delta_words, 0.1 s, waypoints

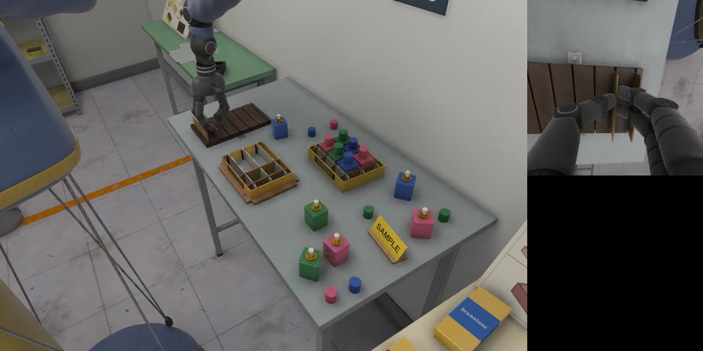R -230 692 1105, -7 100 -3, -87 -7 -48, 0, tips 0 -9 176, 15 10 177, -15 10 178. Base. Camera 748, -5 65 76, 100 8 0

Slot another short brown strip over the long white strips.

R up 15 tipaway 0t500518491i500487494m500486494 B500500500
